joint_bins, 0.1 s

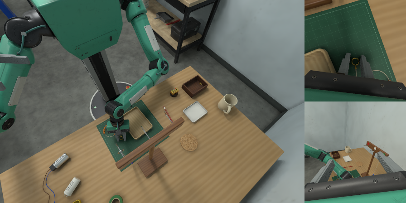R joints 25 49 35 135 -69 79 -19, 394 -305 525, 54 83 -16, 83 -48 30, 110. L joints 49 0 -76 85 -151 79 45, 544 -178 15, 36 -23 -90, -54 -84 0, 25. Torso joints 695. Camera 795 -185 805, -36 32 -87, 63 78 3

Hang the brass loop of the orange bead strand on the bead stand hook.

128 128 128 128 128 128 128 255 128 128 128 128 128 128 128 49 128
